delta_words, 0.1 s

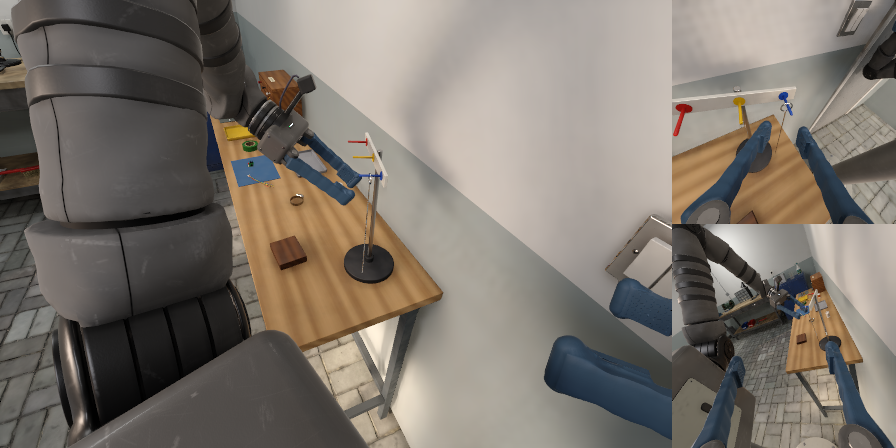R 189 197 118, -60 28 75, 80 28 53, 124. L 21 313 469, 78 59 -21, -27 0 -96, 40. Camera 586, 0 65 76, 100 0 0

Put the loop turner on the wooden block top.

R right 0 L right 5 down 3 near 1 tipaway 0
